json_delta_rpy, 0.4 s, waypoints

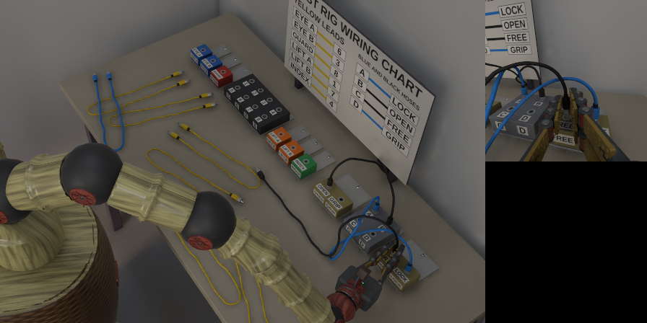R 874 -74 80, 78 62 -13, 62 -78 1, 13. Base. Camera 354 -866 1502, 11 62 -78, 99 -17 1

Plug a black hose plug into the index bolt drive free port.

{"arm": {"position": {"x": -1.3, "y": 0.0, "z": -12.6}, "rotation": {"roll": -0.3, "pitch": 0.5, "yaw": -0.1}, "grip": 0.00}, "base": {"forward": 0.5, "left": -0.1, "turn_left": 0.0}}
